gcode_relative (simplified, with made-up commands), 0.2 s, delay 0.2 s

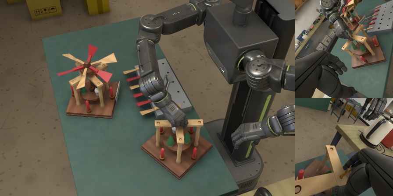R 379 216 173, -17 -7 -98, -44 90 1, 24, tips 12 13 104, 13 63 105, 5 37 53, -9 36 47, -18 35 43. L 236 422 262, 0 0 -100, -82 58 0, 36, tips 12 -15 104, 18 -63 105, 3 -64 105, -10 -64 102, -23 -66 92. Base. Camera 739 935 1233, -21 -62 -75, -94 33 -1

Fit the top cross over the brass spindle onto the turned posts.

T1 G91 G1 X2.0 Y0.4 Z11.0 A0.0 B0.0 C0.0 S27.8
T1 M100 (thumb) -0.2 -1.7 0.1
T1 M100 (index) -0.2 2.2 0.2
T2 G91 G1 X0.0 Y0.0 Z0.0 A0.0 B0.0 C0.0 S35.9
